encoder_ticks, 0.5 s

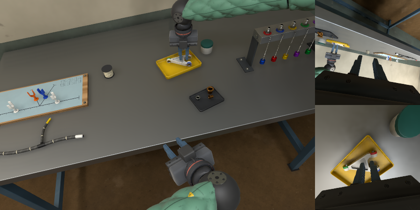R joints -62 132 40 71 117 -70 -114, 907 -576 35, 0 0 -100, -82 -57 0, 15. L joints 96 17 -103 126 23 -82 100, 662 -183 93, 84 -32 -44, 36 93 0, 32. Torso joints 552. Camera 455 40 670, 46 -42 -78, -76 -64 -11
1339,3551,2505,2861,3382,1252,756,15,3140,2237,878,3476,2307,1112,3184,32,552

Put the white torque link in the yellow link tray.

1422,3525,2500,2928,3371,1204,790,38,3140,2237,878,3477,2307,1111,3184,32,552
